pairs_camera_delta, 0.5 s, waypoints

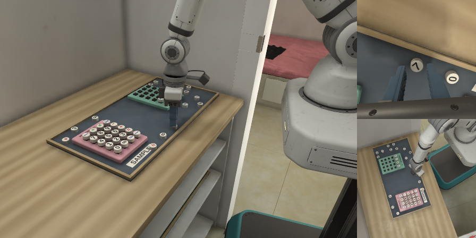R -15 1 867, -3 86 51, -7 50 -86, 30. Base. Camera 482, 4 -86 -51

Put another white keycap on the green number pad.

position x=+0 y=+12 z=+7 grip=-30 | base forward=+0 left=+0 turn_left=+0.0
